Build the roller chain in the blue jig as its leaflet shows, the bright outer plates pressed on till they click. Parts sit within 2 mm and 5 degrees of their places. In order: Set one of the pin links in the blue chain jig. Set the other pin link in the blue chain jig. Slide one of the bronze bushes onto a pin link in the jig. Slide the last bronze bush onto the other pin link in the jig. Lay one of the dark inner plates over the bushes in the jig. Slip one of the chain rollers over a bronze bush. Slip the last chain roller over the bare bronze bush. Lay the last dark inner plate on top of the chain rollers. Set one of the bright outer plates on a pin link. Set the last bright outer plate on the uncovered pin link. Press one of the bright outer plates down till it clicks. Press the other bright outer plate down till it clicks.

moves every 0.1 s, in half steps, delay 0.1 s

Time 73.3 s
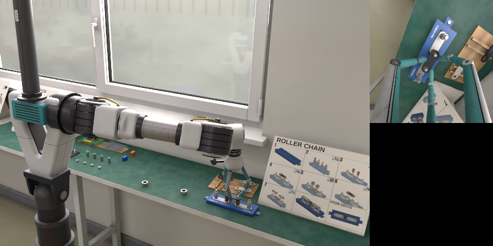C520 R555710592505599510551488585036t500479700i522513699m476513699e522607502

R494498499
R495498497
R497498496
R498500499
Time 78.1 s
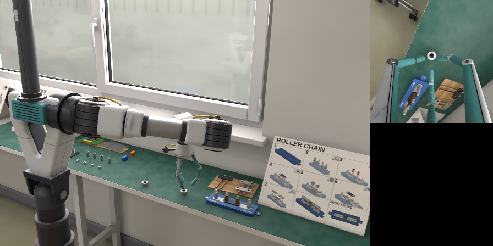C520 R505710615504600503552495585040t500474699i523513700m477513699e525613525

R493518501
hold
hold
hold
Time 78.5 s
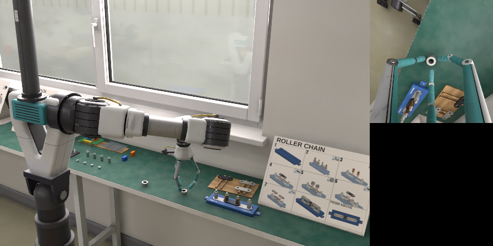C520 R503714615500600500552500586040t500474699i523513700m477513699e525614530

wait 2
R498510499502498501500
R501520498
R501528498
R499528497
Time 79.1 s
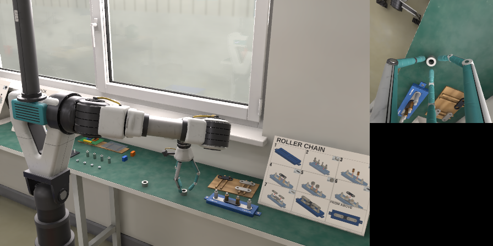C520 R504716615500600500551500586040t500474699i523513700m477513699e525615530

hold
R496510498
R497500501
hold
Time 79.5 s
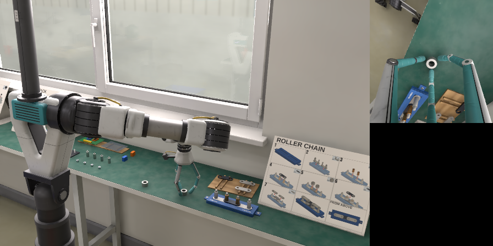C520 R504719615500600500551500586040t500474699i523513700m477513699e525616530

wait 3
Rt500504500i495497500m504497500
hold
Rt500504500i495497500m504498500
Rt500504500i495497500m504498500
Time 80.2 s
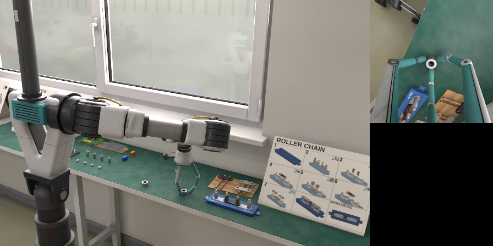C520 R504719615500600500551500586032t500477699i519511700m480511699e525616531

Rt500504500i495497500m504498500
Rt500504500i499500499m504498500
Rt500502499i496498498m503498499
Rt500506498i490494496m508495497
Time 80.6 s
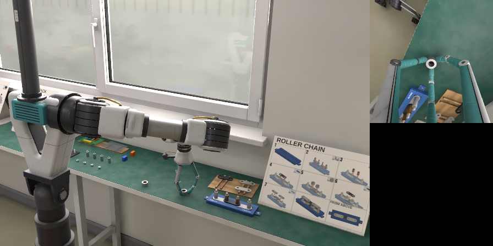C520 R504719615500600500551500586027t500480700i517510700m483510700e525616531

Rt500507497i488493496m510494496
Rt500507498
Ri490494497
hold
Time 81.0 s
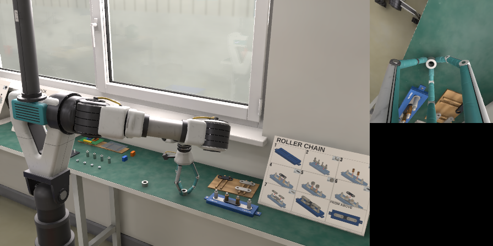C520 R504719615500600500551500586025t500481699i516509699m484509699e525616531

Rm509495497
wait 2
R498486499
R498470499
R502444496
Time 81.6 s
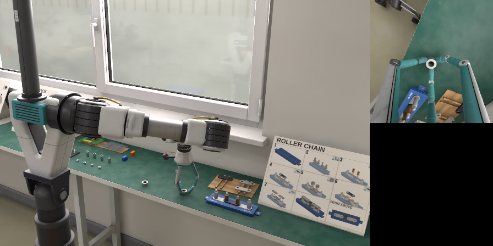C520 R504719615500600500551500586025t500481699i516509699m484509699e525616530

R511426492
R534414482
R559416472t500508498i488493496m511494496
R585434458t500510497i486492495m513493495
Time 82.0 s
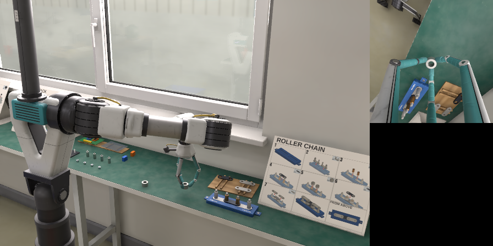C520 R506709614500600501551499586025t500481699i516509699m484509699e525612527

R602456451
R611474447
R613482446m513492495e493482447
R614488444e494482459
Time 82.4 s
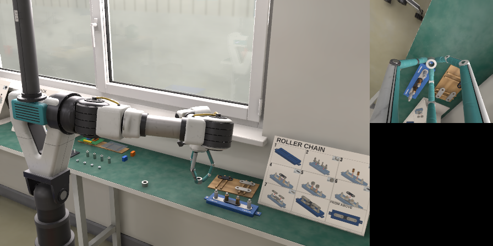C520 R522700607500600501551500586024t500481699i516509699m484509699e525608516

R611492445
R601504448
R585512458
R555522472
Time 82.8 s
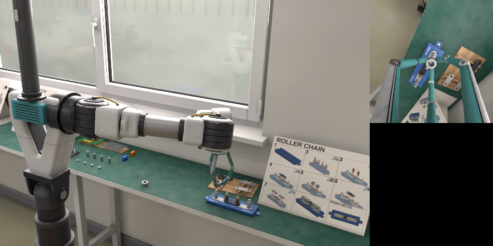C520 R542699598499600500551500586024t500481699i516509699m484509699e524606509

R528524485
R509518496
R501508498
hold
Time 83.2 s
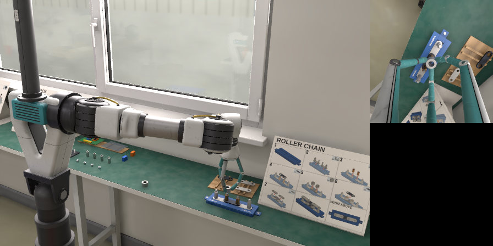C520 R549703595499600500551500586024t500481699i516509699m484509699e524607509

hold
hold
hold
R496500500
R496506500
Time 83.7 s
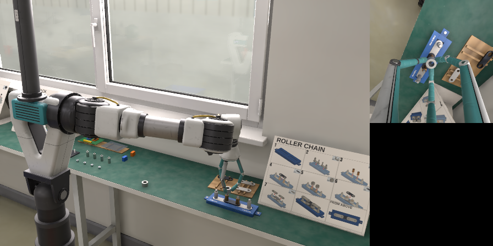C520 R549704595500600500551500586024t500481699i516509699m484509699e524607509

R496510500
R496510500499500502500
R496510500
R496508500
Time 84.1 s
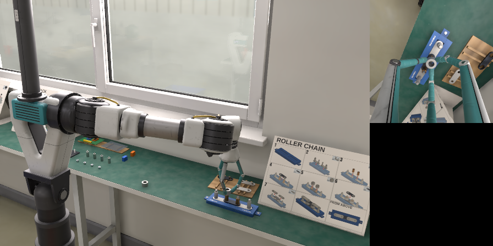C520 R549706595499600500551500586024t500481699i516509699m484509699e524607509

R498506499
R498502499
R499500497
hold
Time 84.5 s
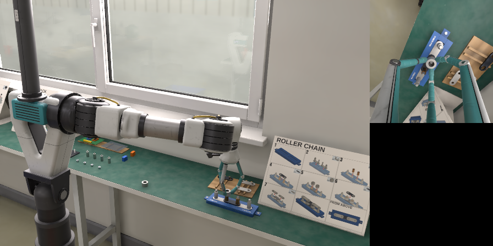C520 R549707595499600500551501586024t500481699i516509699m484509699e524608510

R498498499
R497498501
R495498502
hold
R495498497
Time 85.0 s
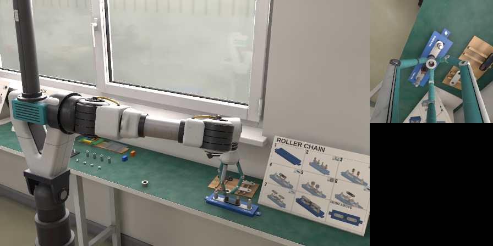C520 R549708595499600500551501586024t500481699i516509699m484509699e524608510

R496498495
R497502496
R498506499
R498510499
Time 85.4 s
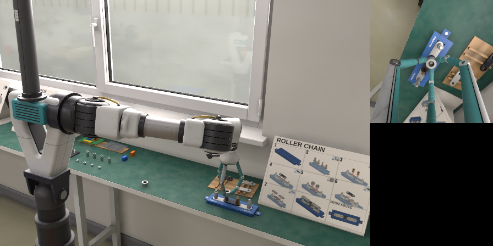C520 R549708595499600500551501586024t500481699i516509699m484509699e524608510

R498510499
R498510499
R498510499
R498510499
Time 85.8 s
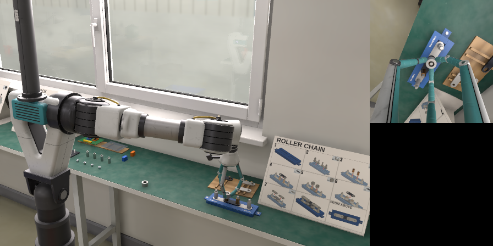C520 R549710595499600500551501586024t500481699i516509699m484509699e524608510

R496510498
R496510498
R496510498
hold
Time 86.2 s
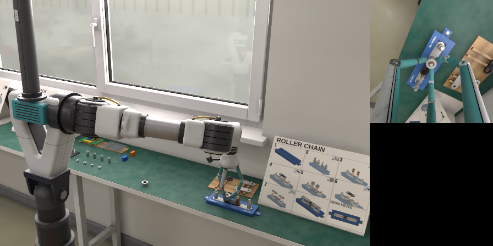C520 R549713595499600500551501586024t500481699i516509699m484509699e524609511

R497502501
hold
hold
hold
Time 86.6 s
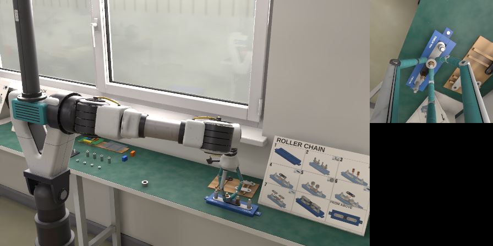C520 R549714595499600500551501586024t500481699i516509699m484509699e524609511

hold
hold
hold
R497498501
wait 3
Rt500505499i493496498m506496498
Rt500499500i500500501m500500501
Ri501500500m499500500
Rt500499500i501501500m499501500
Rt500498500i502501499m499501499
Rt500497500i502501500m498501500
Rt500497500i503502500m497501500
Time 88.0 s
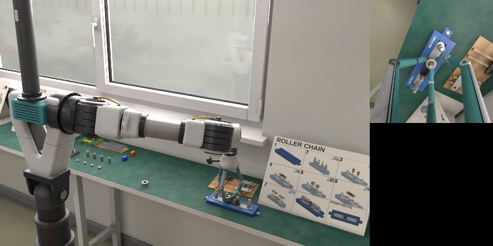C520 R549714595499600500551501586030t500478699i518510699m482510699e524609512

Rt500499500i503502500m497502500
Rt500499500i503502500
hold
hold
hold
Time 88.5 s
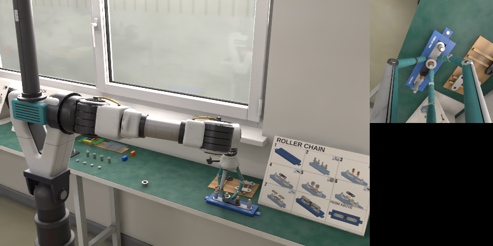C520 R549714595499600500551501586037t500475699i522512700m479512699e524609512

R496482498t500498501i501501500m499501501
R496464500
R487440504
R469428511
R434434527
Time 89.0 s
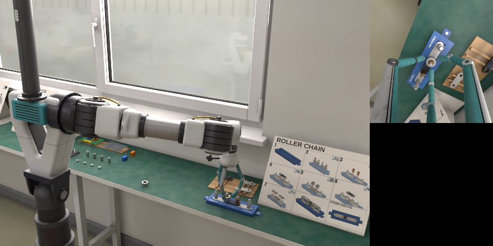C520 R549709595499600500551500586040t500473700i523513700m478513700e524608510

R401452544500502500500
R375470555e506496528
R366482559
R364490559500500500500
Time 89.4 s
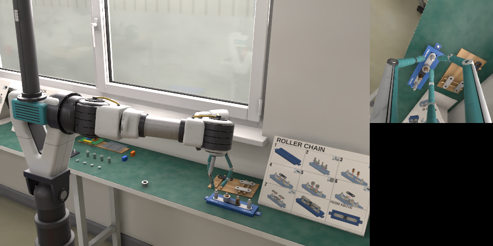C520 R535701601499600500551500586040t500473700i523513700m478513700e524607512

R364494559
R362498559
R363500560
R362504559e500516588
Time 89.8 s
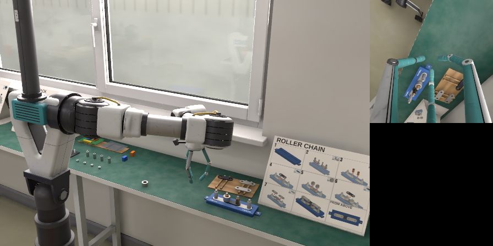C520 R512700611500600500551500586040t500473700i523513700m478513700e525609522

R364508559e496518590
R364510559e491516601
R364514559
R364518559501500498500
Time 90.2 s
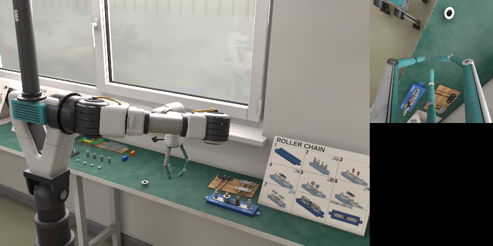C520 R489701621500600500552500586040t500473700i523513700m478513700e525612538

R367524558
R379536552
R399546543
R432548528502500501500
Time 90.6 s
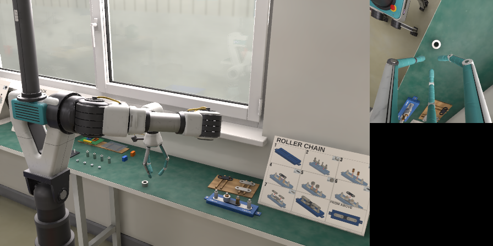C520 R467705630501600500552500586040t500473700i523513700m478513700e520617558

R461542514e485524526
R484526505
R493512501
hold
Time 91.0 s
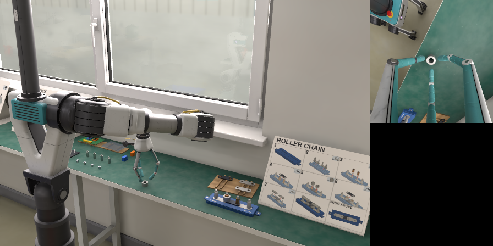C520 R459713634500600500552500586040t500473700i523513700m478513700e516623565

hold
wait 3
R499498497
hold
hold
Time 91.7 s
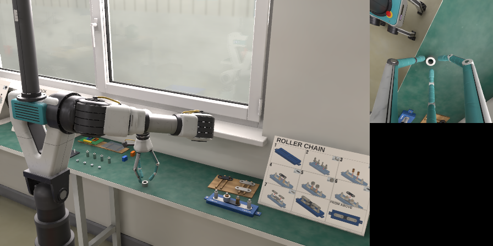C520 R458713634500600501552499586040t500473700i523513700m478513700e516623565

hold
R499510497
R502520496
R502530496
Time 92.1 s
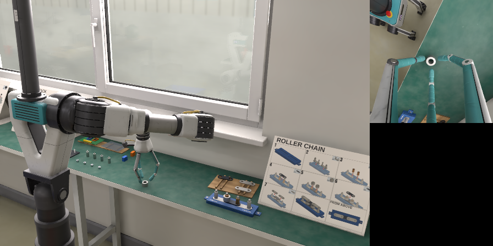C520 R459714634500600501552499586040t500473700i523513700m478513700e516623565

R501528498
R498520499500498500500
hold
hold
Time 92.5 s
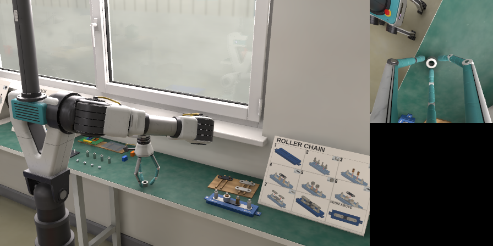C520 R459719634500600500551500586040t500473700i523513700m478513700e515625564

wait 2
Rt500506500i495497500m505497500
hold
Rt500506500m505497500
Rt500506500i495497500m505497500
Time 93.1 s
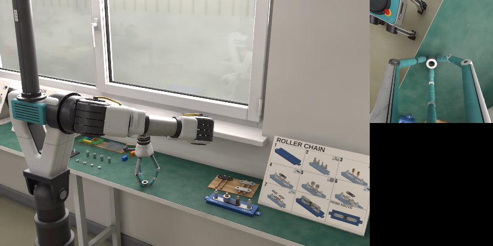C520 R459719634500600500551500586031t500478700i519511700m481511700e515626564

Rt500506500m505497500
Rt500502499i498499499m502498499
Rt500506497i493496497m507495497
Rt500510496i488493495m513492495
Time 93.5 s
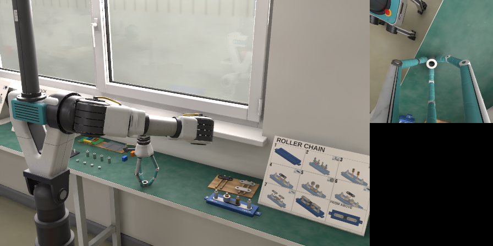C520 R459719634500600500551500586026t500481700i518510700m484510700e515626564

Rt500513496i485491495m515491494
hold
hold
Rt500511497
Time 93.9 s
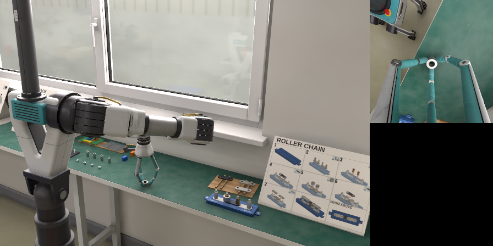C520 R459719634500600500551500586024t500482699i517510699m485509700e515626564

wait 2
R498482499
R501466498
R513438493
R528418485
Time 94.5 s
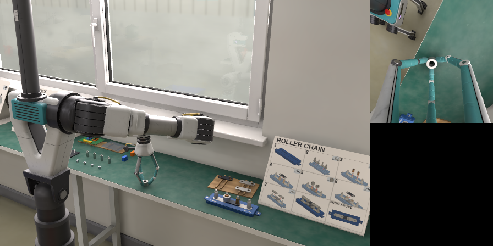C520 R459717634500600500551500586024t500482699i517510699m485509700e516625564

R559412472e532442442
R587422457
R611442447
R620458440
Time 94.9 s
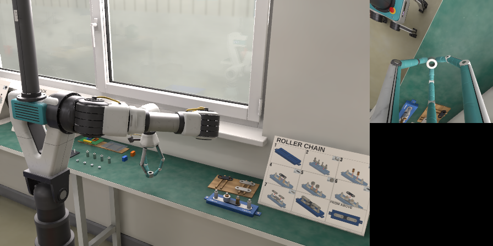C520 R468704630500600501551499586024t500482699i517510699m485509700e520616556

R624470438
R626478439498500499500
R626482439e508474396
R628484440e504474401
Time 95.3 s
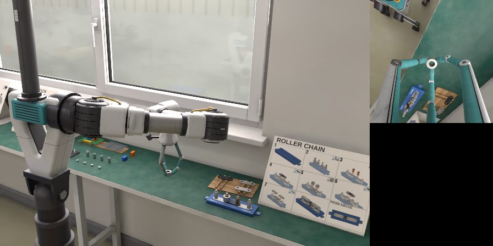C520 R489699620500600501551500586024t500482699i517510699m485509700e525611536

R629488438498502499500e499478410
R629490438e495486417
R627494437e494484425
R627496437
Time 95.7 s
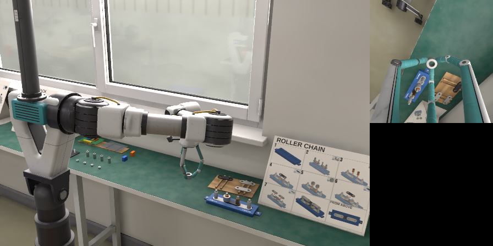C520 R511697610500600500551500586024t500482699i517510699m485509700e525608521

R627498437
R629500438
R629504438
R626508439
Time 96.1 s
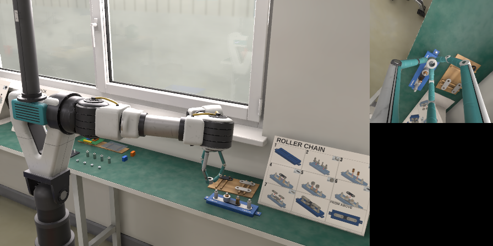C520 R534697600499600500552500586024t500482699i517510699m485509700e524606510

R617514443
R601520448
R570524464
R540526478
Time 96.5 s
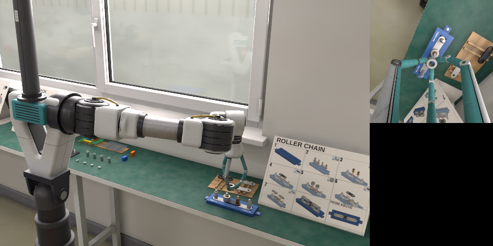C520 R554700591499600500552501586024t500482699i517510699m485509700e523606506

R516518490
hold
hold
hold
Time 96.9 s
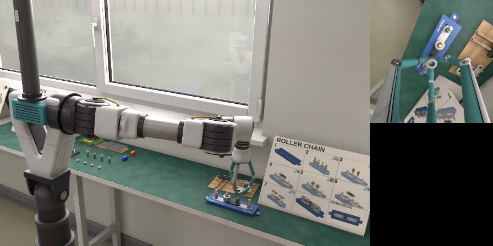C520 R560704588500600500552500586024t500482699i517510699m485509700e523607506

hold
hold
hold
R496496500
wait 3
R496498498
R496504498502500501500
R496508498
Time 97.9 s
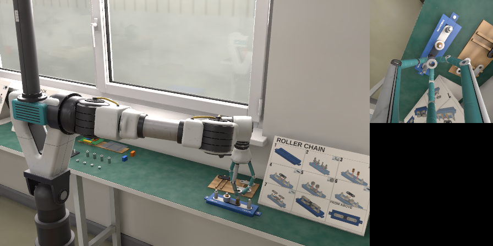C520 R560704588500600500552500586024t500482699i517510699m485509700e523607506

R497510496502500501500
R496510498
R496510498
R496508498
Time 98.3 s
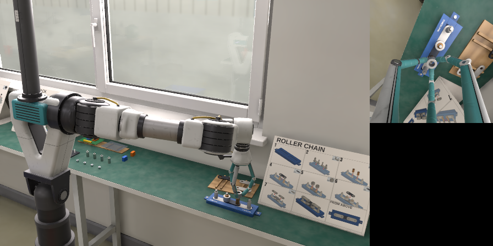C520 R560706588499600500552500586024t500482699i517510699m485509700e523607506

R496504498
R498500499
R498498499
R498498499
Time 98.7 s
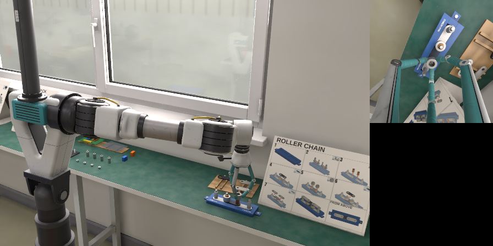C520 R560707588499600501552500586024t500482699i517510699m485509700e523607507

R497498501
R496498503
R495498502
R494498499
R496498495
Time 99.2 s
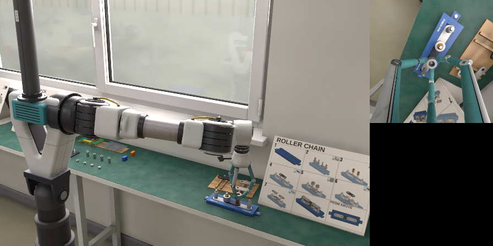C520 R560708588499600501552500586024t500482699i517510699m485509700e523607507

R496500495
R499504497
R498508499t500510497i485492494m515491494
R497510501
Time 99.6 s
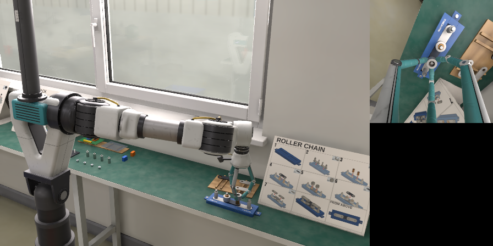C520 R560709588499600501552500586024t500482699i517510699m485509700e523607507

R497510501
R498510499
R496510498
R496510498
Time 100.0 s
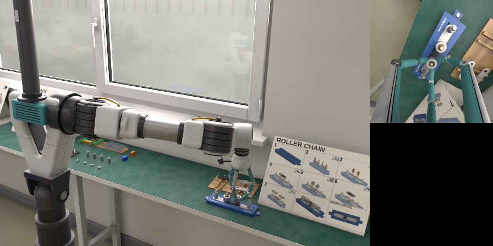C520 R560711588499600501552500586024t500482699i517510699m485509699e523608507

R496510500
R497510501
R497508501
hold
